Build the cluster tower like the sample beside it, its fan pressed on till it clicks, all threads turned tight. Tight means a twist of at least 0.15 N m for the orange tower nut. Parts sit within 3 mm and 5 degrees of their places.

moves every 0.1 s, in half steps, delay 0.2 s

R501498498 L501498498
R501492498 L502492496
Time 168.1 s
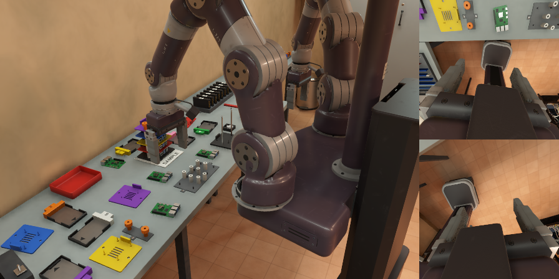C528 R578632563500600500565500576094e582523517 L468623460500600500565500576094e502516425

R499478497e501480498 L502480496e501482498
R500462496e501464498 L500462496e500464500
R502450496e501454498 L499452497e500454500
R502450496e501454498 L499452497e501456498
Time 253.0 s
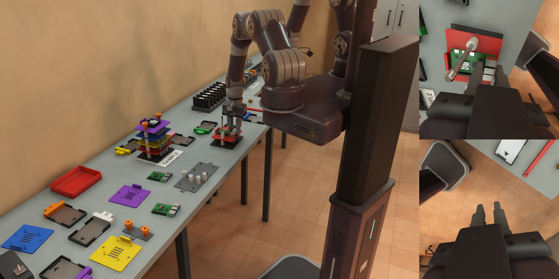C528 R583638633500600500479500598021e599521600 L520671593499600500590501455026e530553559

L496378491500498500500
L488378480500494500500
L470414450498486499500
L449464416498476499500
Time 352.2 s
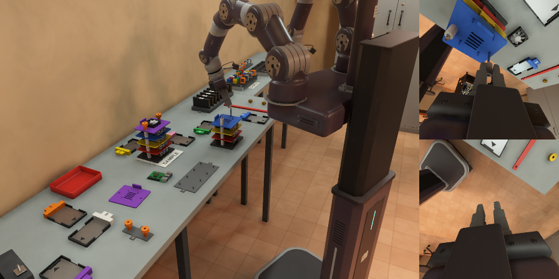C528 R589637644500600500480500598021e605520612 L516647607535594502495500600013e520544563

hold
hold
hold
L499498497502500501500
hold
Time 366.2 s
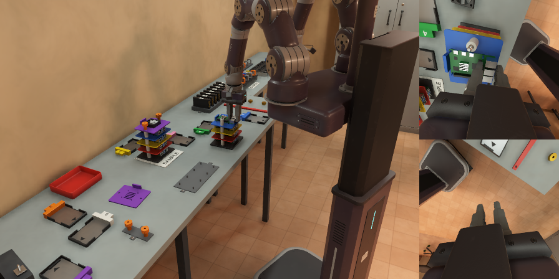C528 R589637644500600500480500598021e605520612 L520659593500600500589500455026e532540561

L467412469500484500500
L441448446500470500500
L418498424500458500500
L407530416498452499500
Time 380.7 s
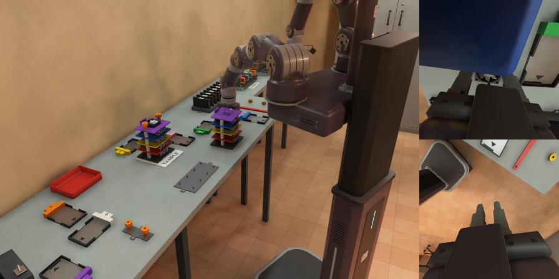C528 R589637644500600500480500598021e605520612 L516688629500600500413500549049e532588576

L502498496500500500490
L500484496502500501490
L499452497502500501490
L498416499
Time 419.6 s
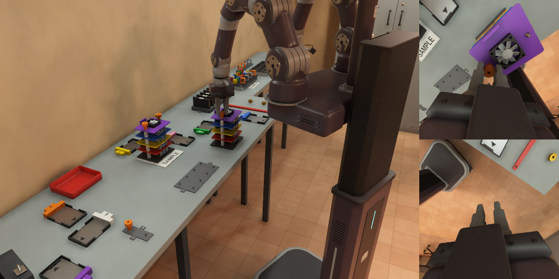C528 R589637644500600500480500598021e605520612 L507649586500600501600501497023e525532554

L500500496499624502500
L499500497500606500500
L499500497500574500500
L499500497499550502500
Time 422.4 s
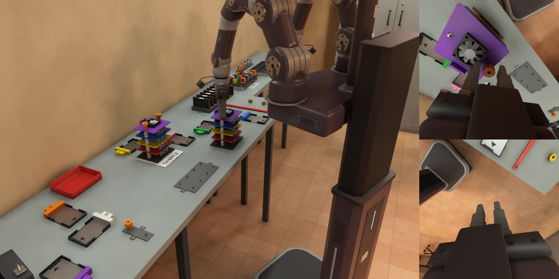C528 R589637644500600500480500598021e605520612 L507649586499600501531501405037e525532554

L501500498500376500500
L499500497500376500500
L499498497501376498500
L502498496501376498500
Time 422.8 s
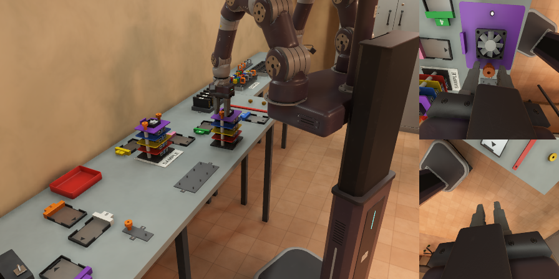C528 R589637644500600500480500598021e605520612 L507650586499600501594501465037e525532555

L502498496500374500500
L501498498500376500500
L501498498501376498500
L501498498501376498500
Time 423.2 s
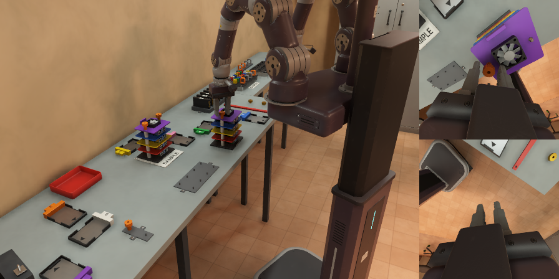C528 R589637644500600500480500598021e605520612 L507649586499600501586500551037e525532555

L499500497500376500500
L499500497500376500500
L501498498502374501500
L501498498503374499500
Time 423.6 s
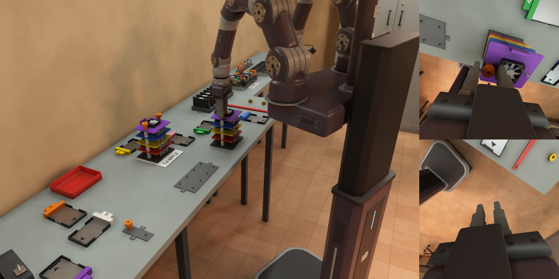C528 R589637644500600500480500598021e605520612 L507650586500600500515500599037e525532555

L501498498501376498500
L499498497501376498500
L501498498500376500500
L502498496500376500500
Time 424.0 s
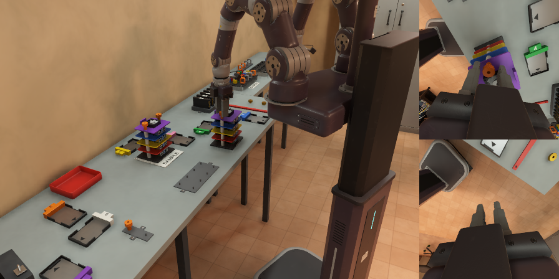C528 R589637644500600500480500598021e605520612 L507649586500600501432499573037e525532554

L501498498500376500500
L499498497500374500500
L501500498500402500500
L501500498502450501500
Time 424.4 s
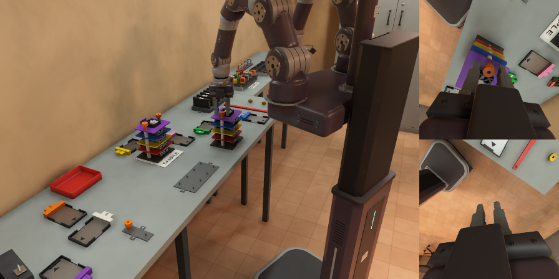C528 R589637644500600500480500598021e605520612 L507649586500600500400500493037e525532555

hold
L499498497500500500500
hold
L501498498500500500500
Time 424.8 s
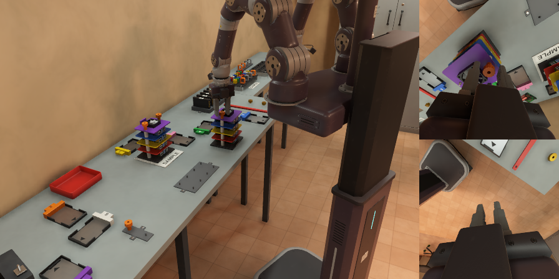C528 R589637644500600500480500598021e605520612 L507650586499600501404500471037e525532555

hold
hold
L501498494
hold
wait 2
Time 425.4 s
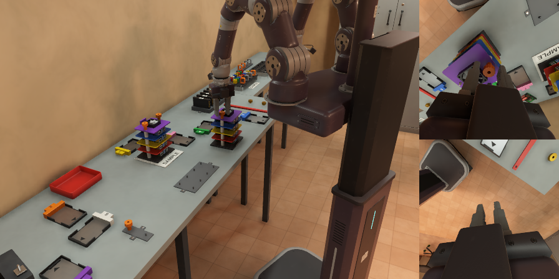C528 R589637644500600500480500598021e605520612 L507649586500600501404500471037e525532554

L501498498500500500484
hold
hold
hold
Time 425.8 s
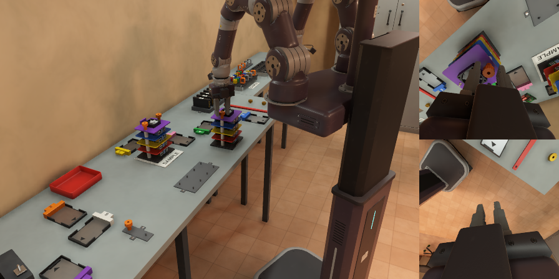C528 R589637644500600500480500598021e605520612 L507649585500600501404500471022e525532554

L502498496500526500500
L502498496500574500500
L502498496500610500500
L501500498500622500500
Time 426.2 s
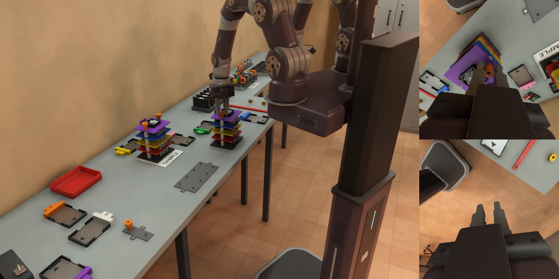C528 R589637644500600500480500598021e605520612 L507649585499600501400500494023e525532554

L501500498500626500500
L503500499500626500500
L504500497500624500500
L504500497500624500500
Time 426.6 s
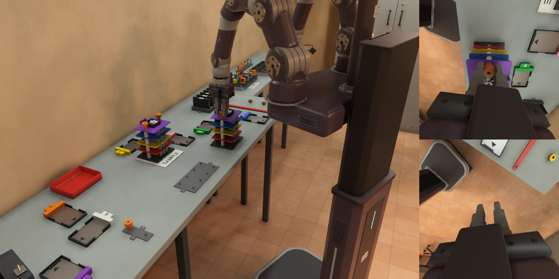C528 R589637644500600500480500598021e605520612 L507649585500600501432499574023e525532554

L503500499500606500500
L501500498500574500500
L502500496500552500500
L502500496500542500500
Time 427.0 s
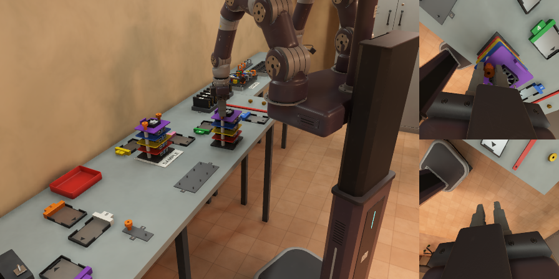C528 R589637644500600500480500598021e605520612 L507650585500600501499499600023e525532554

L502500496500540500500
L502500496500540500500
L502500496500558500500
L502500496500590500500
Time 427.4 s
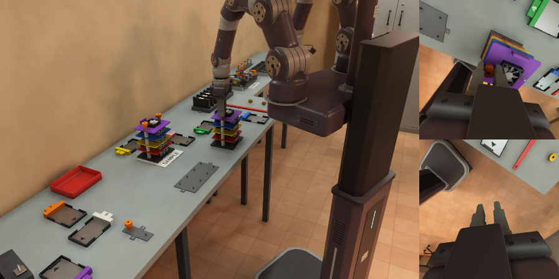C528 R589637644500600500480500598021e605520612 L507650586500600501529499596023e525532554

L502500496500614500500
L502500496499624502500
L502500496499624502500
L500500496500624500500
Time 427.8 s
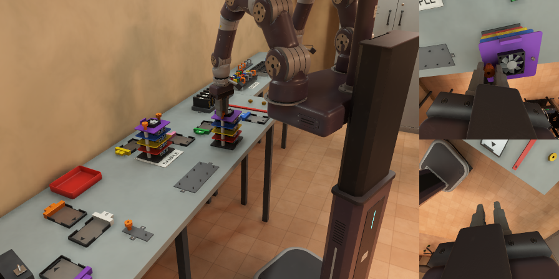C528 R589637644500600500480500598021e605520612 L507650586500600501586500550023e525532554

L500500496500624500500
L500500496500626500500
L500500496499624502500
L500500496499624502500
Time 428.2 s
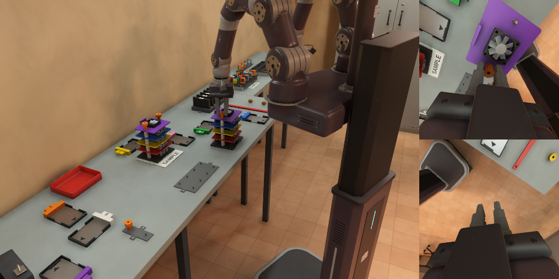C528 R589637644500600500480500598021e605520612 L507650586500600501593500464023e525532554

L500500496499624502500
L497500496500624500500
L497500496500624500500
L497500496501626503500
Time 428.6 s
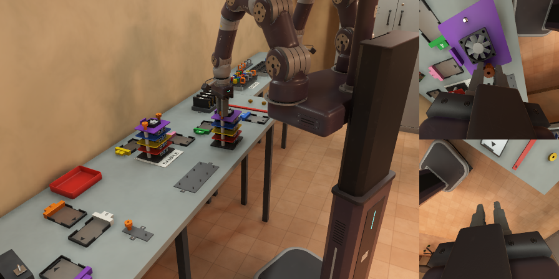C528 R589637644500600500480500598021e605520612 L507650586500600501531501405023e525532555

L499500497501624503500
L498500499500624500500
L498500499500598500500
L498500499502550501500
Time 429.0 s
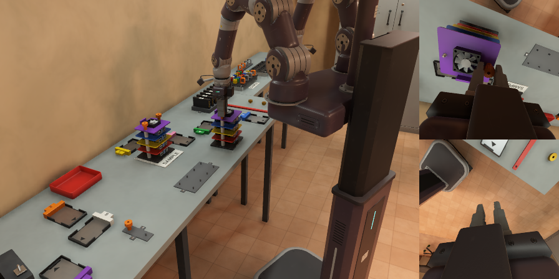C528 R589637644500600500480500598021e605520612 L507650585500600501445501416023e525532554

hold
hold
hold
L498500499500500500514
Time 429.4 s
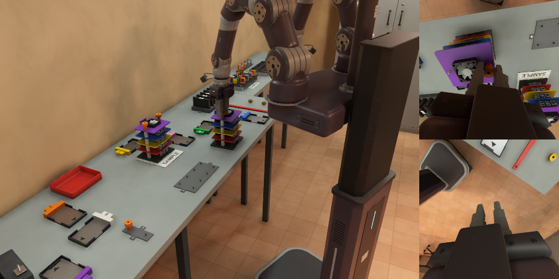C528 R589637644500600500480500598021e605520612 L507650585500600501428501431023e525532554

hold
hold
hold
L501496498500474500500
L501496498500432500500
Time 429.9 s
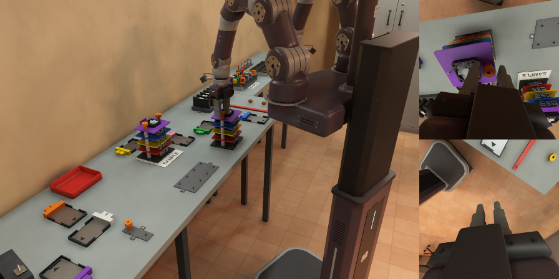C528 R589637644500600500480500598021e605520612 L507650585500600501428501431037e525532555

L501498498500400500500
L501500498500388500500
L501500498500386500500
L501498498500386500500
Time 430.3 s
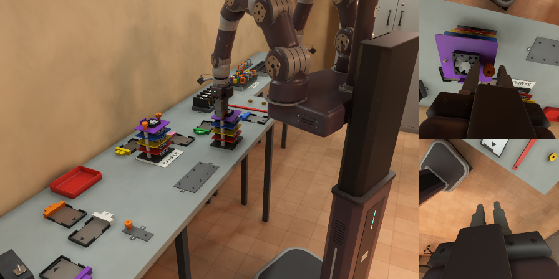C528 R589637644500600500480500598021e605520612 L507650585500600501471501404037e525532555

L501498498500386500500
L501498498500386500500
L500498496500388500500
L500498496500386500500
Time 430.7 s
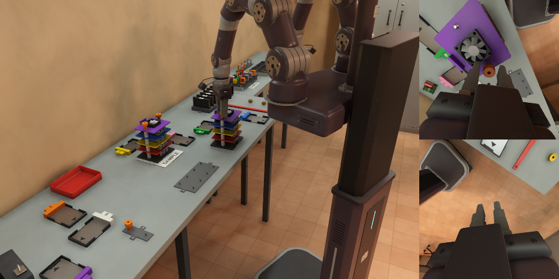C528 R589637644500600500480500598021e605520612 L507650586500600501550501413037e525532555

L501500498500386500500
L501500498500388500500
L501498498503388499500
L501498498503386499500
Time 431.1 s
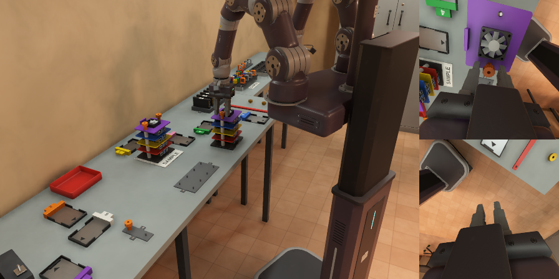C528 R589637644500600500480500598021e605520612 L507650585499600500597501477037e525532555

L499498497500386500500
L499498497500386500500
L501498498501388498500
L502498496501388498500
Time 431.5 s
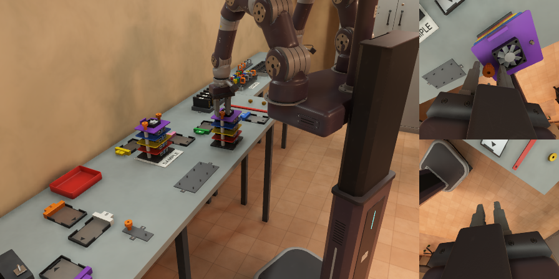C528 R589637644500600500480500598021e605520612 L507650585499600501583500555037e525532555

L501498498501388498500
L501498498500386500500
L501500498500410500500
L501500498500454500500
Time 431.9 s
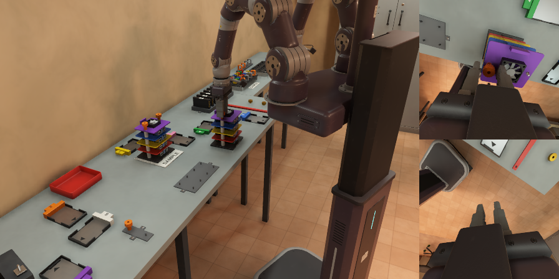C528 R589637644500600500480500598021e605520612 L507650586500600501518499598037e525532555

hold
L499498497
hold
hold
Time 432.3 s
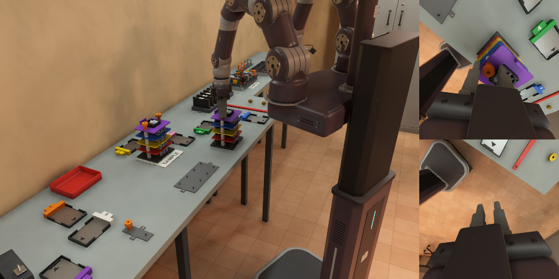C528 R589637644500600500480500598021e605520612 L507650586500600500487500599037e525532555

L499498497
L497498496
hold
hold
hold
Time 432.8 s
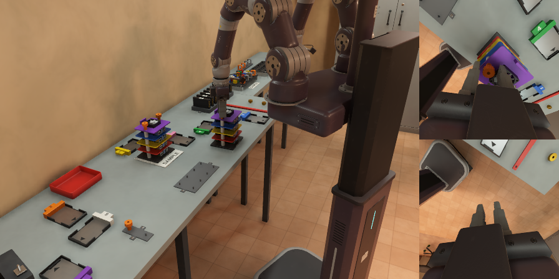C528 R589637644500600500480500598021e605520612 L506650585500600501488499599037e524532555

L502498496500500500463
hold
hold
L501502498
L501508498
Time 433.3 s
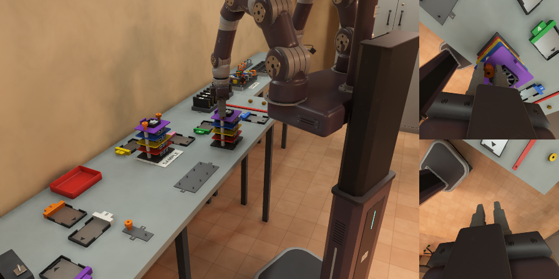C528 R589637644500600500480500598021e605520612 L507650585500600500488500599022e524532554

L501512498
L501514498
hold
L501512498502522501500
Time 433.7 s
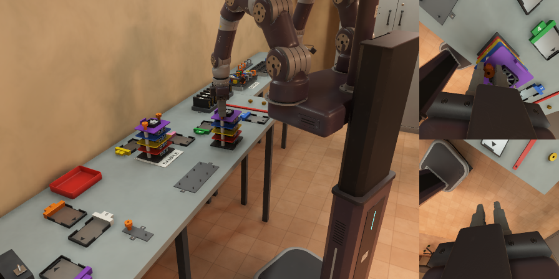C528 R589637644500600500480500598021e605520612 L507650585500600500488500599022e524533555

L501512498502562501500
L502512496500592500500
L502512496500604500500
L500512496500606500500
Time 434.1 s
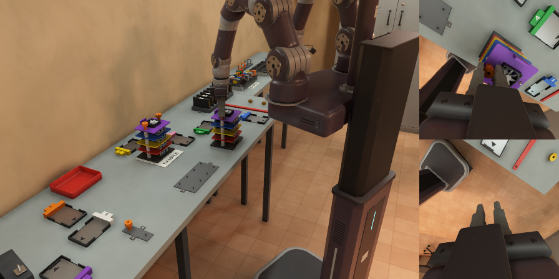C528 R589637644500600500480500598021e604521612 L507650585499600501524499597022e524532555

L500512496500606500500
L500512496500606500500
L500512496499608502500
L500512496499608502500
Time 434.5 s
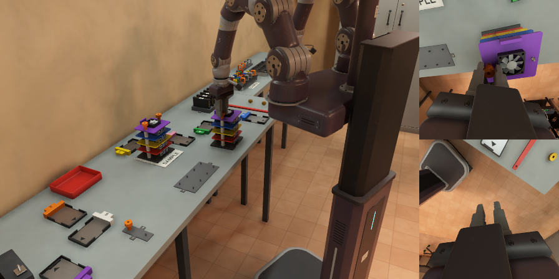C528 R589637644500600500480500598021e605520612 L507650586500600501584500554022e524533555

L498514495499606502500
L498512495499594502500
L498512495499572502500
L497512494499556502500
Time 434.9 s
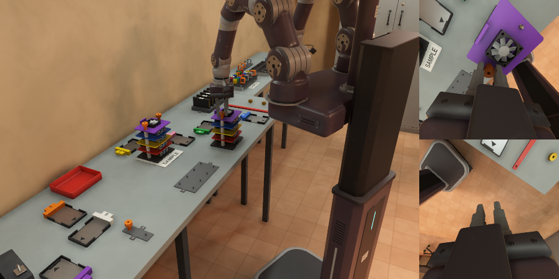C528 R589637644500600500480500598021e605520612 L507650586500600501599500485022e524533555

L497514494499552502500
L497514494499544502500
L497512494499530502500
L497512494499522502500
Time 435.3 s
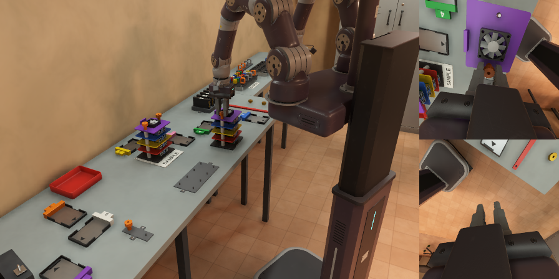C528 R589637644500600500480500598021e605520612 L507650586500600501587500451022e524533555

L497514494499518502500
L496514495499518502500
L496512495499518502500
L496512495500518500500
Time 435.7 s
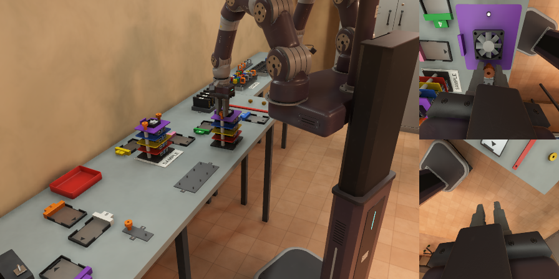C528 R589637644500600500480500598021e604520612 L507650586500600501580501440022e524533555

L496514495500518500500
L496514495499518502500
L496512495499518502500
L496512495500518500500
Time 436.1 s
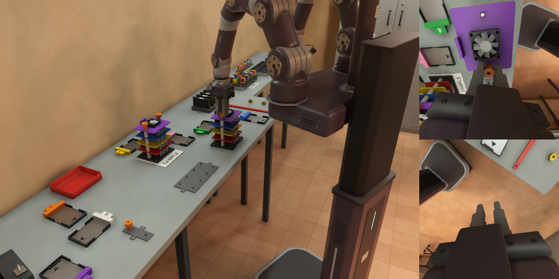C528 R589637644500600500480500598021e604520612 L507650585500600501572501431022e524533555

L496514495500518500500
L497514496500524500500
L497512496500538500500
L496512498500548500500
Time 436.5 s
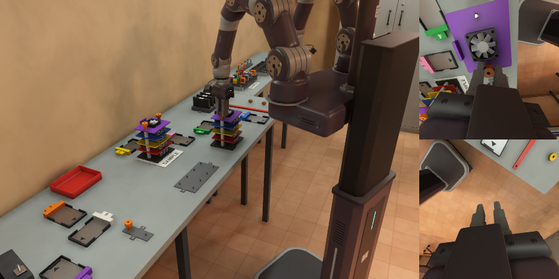C528 R589637644500600500480500598021e605520612 L507650585500600501563501422022e524533555

L496512498500550500500
L496514498500544500500
L496514498500532500500
L496512498500522500500
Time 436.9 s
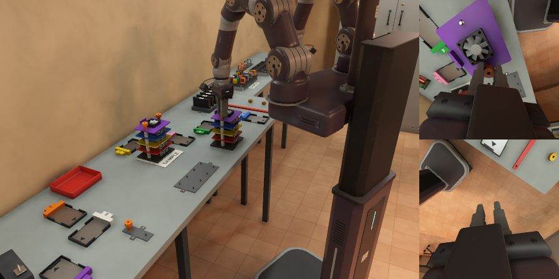C528 R589637644500600500480500598021e605520612 L507650585500600501535501406022e524533555

L496512498500518500500
L497500501500494500500
hold
L498500499500494500500
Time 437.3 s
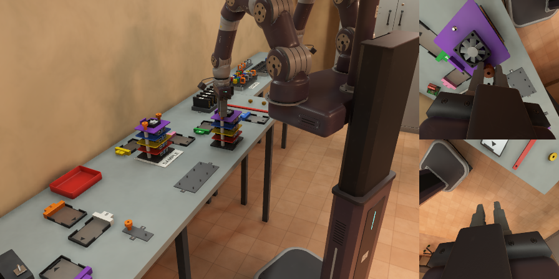C528 R589637644500600500480500598021e605521612 L507650585500600501528501404022e524532555

hold
hold
L501498498500500500500
hold
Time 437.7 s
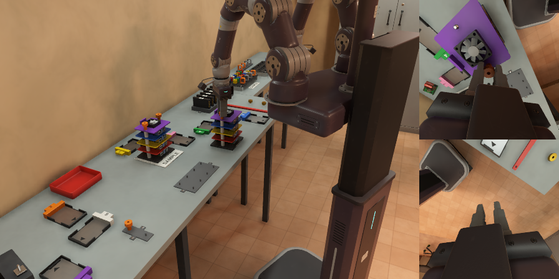C528 R589637644500600500480500598021e605520612 L507650585500600501530501405022e524532555

hold
hold
L501498498500500500510
hold
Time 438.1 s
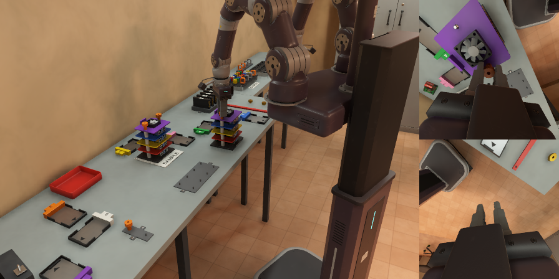C528 R589637644500600500480500598021e605520612 L507650585500600500530500405022e525532555

hold
hold
L499490497
L499464497
L493444487500496500500
